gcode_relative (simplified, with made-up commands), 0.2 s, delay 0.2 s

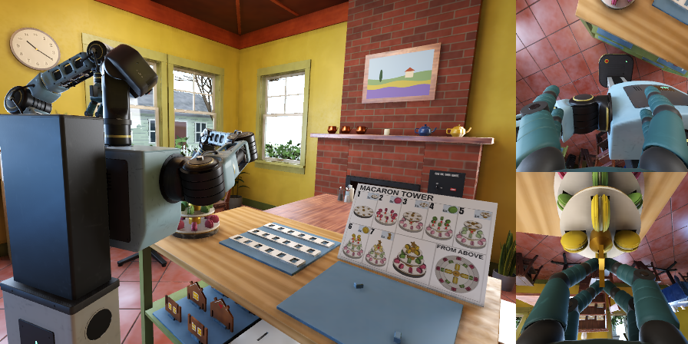R 556 121 235, 8 49 -87, -98 21 2, 1, tips 19 -9 130, 19 8 131, -19 7 131, -19 -4 131. L 179 183 452, 0 0 -100, 0 -100 0, 112, tips 19 66 131, 19 -66 131, -19 -66 131, -19 66 131. Base. Camera -469 -570 451, 93 34 -14, 35 -94 3

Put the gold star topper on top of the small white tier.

T1 G91 G1 X-0.6 Y-0.3 Z4.3 A0.0 B0.0 C0.0 S26.3
T1 M100 (thumb) 0.1 -9.9 0.1
T1 M100 (index) 0.0 10.1 0.2
T1 M100 (middle) 0.0 7.4 0.3
T1 M100 (ring) 0.0 -10.8 0.3
